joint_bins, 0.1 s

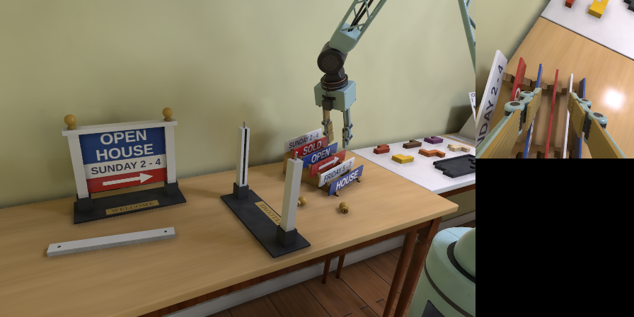R joints 86 23 123 -42 35 -71, -57 -635 163, -37 -12 -92, -33 94 1, 54. Torso joints 35. Base. Camera 809 238 566, -41 -82 -40, -90 43 4

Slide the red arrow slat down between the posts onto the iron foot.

128 128 128 128 128 128 79 128 128 128 128
